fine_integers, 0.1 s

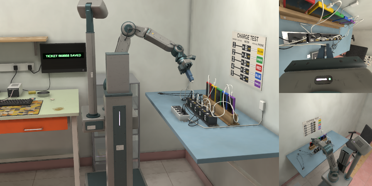R -109 -480 198, -63 -25 -74, -74 -10 66, 6. Base. Camera -2159 248 670, 95 -18 -25, -19 -98 0
-10914,-47981,19782,18992,-15591,-4620,573,0,0,0

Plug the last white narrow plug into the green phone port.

-12837,-49497,21095,16947,-17950,-3766,0,4,0,2
